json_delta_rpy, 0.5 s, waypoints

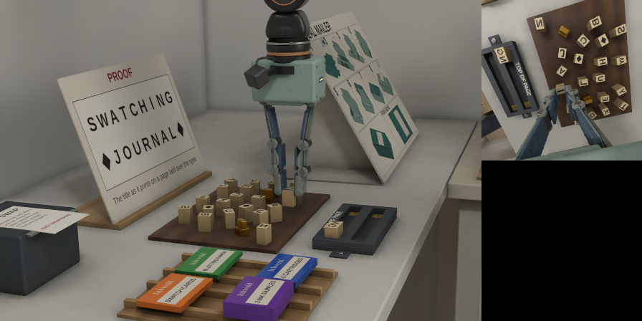R 475 111 57, 0 0 -100, 99 15 0, 17. Camera -37 1144 377, 49 -84 -24, -87 -49 -3

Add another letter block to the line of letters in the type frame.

{"arm": {"position": {"x": -41.9, "y": 22.3, "z": 26.0}, "rotation": {"roll": 0.0, "pitch": 0.1, "yaw": 0.0}, "grip": 0.08}}
